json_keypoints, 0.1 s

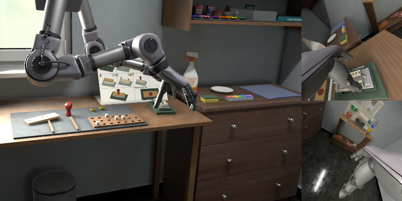R 385 -348 1072, 0 0 -100, 100 0 0, 96, tips 15 -12 123, 26 105 124, 5 106 125, -16 106 122, -40 102 103. L 517 384 881, 0 0 -100, -92 -38 0, 84, tips 15 2 125, 25 -96 127, 5 -100 125, -11 -40 66, -27 -38 59. Base. Camera 127 -1410 1413, 16 94 -29, 99 -15 6
{"right": {"points": [384.6, -347.8, 1191.9, 326.6, -347.8, 1072.0, 442.6, -347.8, 1071.9], "thumb": [15.0, -12.1, 123.1], "index": [25.9, 105.4, 124.4], "middle": [5.0, 106.3, 125.3], "ring": [-16.1, 106.2, 121.7], "little": [-39.7, 102.0, 103.2]}, "left": {"points": [516.8, 384.1, 1001.0, 468.7, 364.4, 880.9, 565.0, 404.6, 881.1], "thumb": [14.9, 1.6, 124.9], "index": [24.9, -95.6, 127.3], "middle": [5.0, -100.0, 125.4], "ring": [-11.3, -40.1, 65.5], "little": [-27.1, -37.7, 59.3]}, "base": [0.0, 0.0, 0.000]}

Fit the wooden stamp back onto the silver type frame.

{"right": {"points": [384.6, -347.8, 1192.0, 326.6, -347.9, 1072.0, 442.6, -347.9, 1072.0], "thumb": [15.0, -12.0, 123.1]}, "left": {"points": [517.1, 384.2, 1005.1, 473.4, 366.3, 885.0, 560.8, 402.7, 885.2], "thumb": [14.9, -0.4, 124.9], "index": [25.1, -92.4, 125.8], "middle": [5.0, -89.0, 125.4], "ring": [-11.5, -40.1, 65.1], "little": [-27.2, -37.5, 59.1]}}
